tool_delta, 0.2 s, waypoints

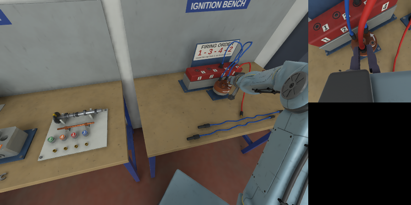R 447 457 566, 9 56 82, 99 -1 -10, 15. Base. Camera 631, 0 76 65, 100 0 0

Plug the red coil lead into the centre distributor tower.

R509500536500501500485 B500500500
